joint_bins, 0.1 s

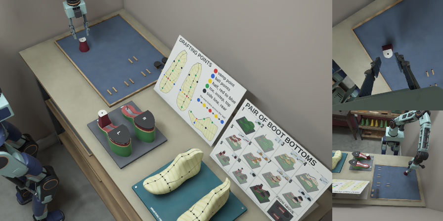R joints -45 50 -42 81 35 62 98, 580 188 120, 1 -1 -100, 98 -19 1, 49. Torso joints 412. Base. Camera 8 -1260 1323, 39 50 -77, 79 -61 1

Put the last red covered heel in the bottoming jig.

127 130 128 126 128 129 131 91 128 128 128 128
